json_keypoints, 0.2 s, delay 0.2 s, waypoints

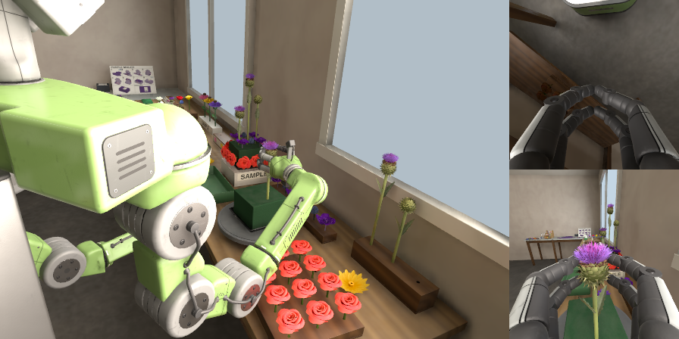R 673 -147 1159, 71 70 1, 70 -71 0, 36, tips 19 -26 146, 18 27 146, -18 28 146, -18 -27 146. L 466 56 704, 13 -19 -97, 6 98 -19, 0, tips 18 7 146, 18 -6 146, -18 -6 146, -18 7 146. Base. Camera -257 -477 1530, 85 35 -40, 40 -92 4
{"right": {"points": [587.3, -230.9, 1158.0, 652.9, -126.5, 1159.4, 692.5, -166.6, 1159.5], "thumb": [18.7, -25.7, 146.4], "index": [18.4, 26.7, 146.4], "middle": [-18.4, 27.7, 146.3], "ring": [-18.4, -26.9, 146.3]}, "left": {"points": [450.2, 78.7, 820.5, 466.3, 65.3, 701.9, 465.1, 45.7, 705.7], "thumb": [18.2, 6.6, 146.1], "index": [18.4, -6.3, 146.3], "middle": [-18.4, -6.3, 145.7], "ring": [-18.4, 6.6, 146.0]}, "base": [0.0, 0.0, 0.000]}

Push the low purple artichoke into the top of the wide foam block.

{"right": {"points": [589.1, -231.4, 1140.3, 658.7, -131.4, 1140.2, 688.9, -161.5, 1140.4], "thumb": [18.5, -17.3, 144.3], "index": [18.4, 13.9, 143.2], "middle": [-18.4, 14.9, 143.3], "ring": [-18.4, -14.9, 143.4]}, "left": {"points": [451.2, 78.3, 819.8, 466.8, 64.4, 701.2, 465.7, 44.8, 705.1], "thumb": [18.2, 4.6, 144.8], "index": [18.4, -3.0, 144.9], "middle": [-18.4, -2.9, 144.1], "ring": [-18.4, 2.8, 144.3]}, "base": [0.0, 0.1, 0.000]}
